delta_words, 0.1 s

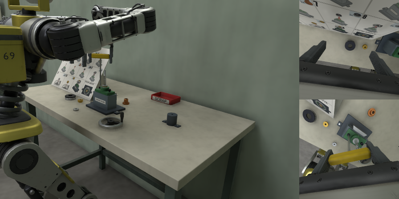R -219 158 1079, 0 100 0, 100 0 9, 83. L -372 203 1232, 0 100 0, 75 0 -66, 110. Base. Camera 388, 2 30 95, 100 -6 0

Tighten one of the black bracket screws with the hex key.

R left 1 down 8 away 1 close 10 L right 0 open 1
